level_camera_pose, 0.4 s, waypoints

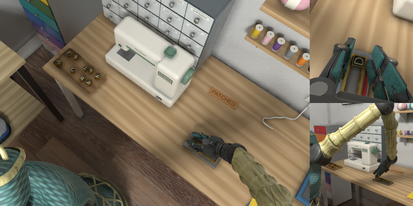R 251 1222 312, -54 73 42, 61 0 79, 34. Camera 1286, 5 93 37, 100 -6 0
R563805328446573542561500579034

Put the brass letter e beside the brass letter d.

R557800333451574547569499572034
